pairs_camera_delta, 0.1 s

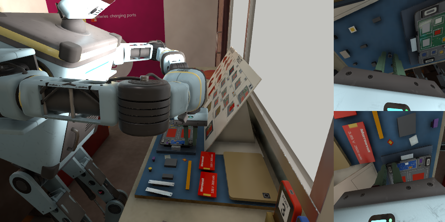R 84 107 761, 4 91 40, -99 -3 16, 17. L 60 15 1013, 4 91 41, -65 33 -68, 20. Base. Camera 460, -4 -91 -40

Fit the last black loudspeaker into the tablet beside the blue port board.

R: position x=-1 y=-2 z=-1 rotation rx=+0.0 ry=+0.2 rz=-0.3 grip=+8 | L: position x=-1 y=+2 z=+0 rotation rx=+0.0 ry=+0.1 rz=+0.0 | base forward=+0 left=+0 turn_left=+0.0
